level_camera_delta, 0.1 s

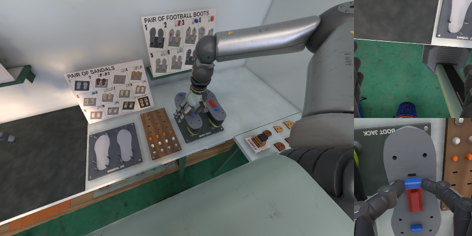R 82 499 403, -4 100 -1, -94 -4 -35, 18, tips 0 -18 144, 23 80 145, 0 17 146, -23 85 142. L -539 329 146, 0 100 0, 93 0 36, 126, tips 0 76 145, 23 -74 147, 0 -74 147, -23 -74 147. Base. Head -21 53. Camera 662, 0 80 60, 100 0 0

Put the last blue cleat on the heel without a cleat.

R500504501500500500485t500515494i500500500m500477490r500502498 L500500500500500500500 B500500500
